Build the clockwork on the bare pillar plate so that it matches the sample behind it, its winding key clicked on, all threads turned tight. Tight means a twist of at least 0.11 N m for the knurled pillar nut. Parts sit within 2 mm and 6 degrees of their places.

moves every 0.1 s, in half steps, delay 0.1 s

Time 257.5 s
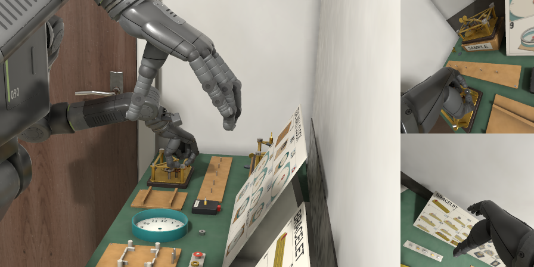C517 R496547428500600500599500487096t515488623i521606624m504606625r487607622l472604602e419547399 L489642644501600499432500427007t518469606i518436608m506457574r490459566l479461559e396611633

hold
hold
L500502502t499498500i500502500
L500502502500502500500t500495500i501505500
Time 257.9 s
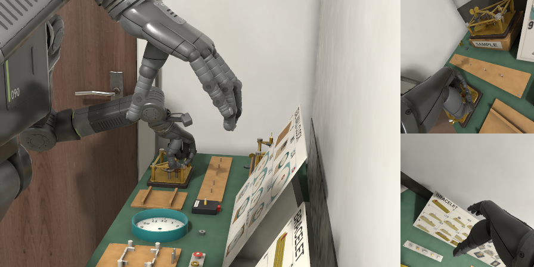C517 R496547428500600500599500487096t515488623i521606624m504606625r487607622l472604602e419547399 L489642644500600500439500421007t518469606i518436608m506457574r490459566l479461559e397612631

L502502502500512500500
L502500500500522500500i501505500
L500500500500532500500t500500499i500503498
L502500500500538500500t501492495i502510494m500500498r500500498l500500498
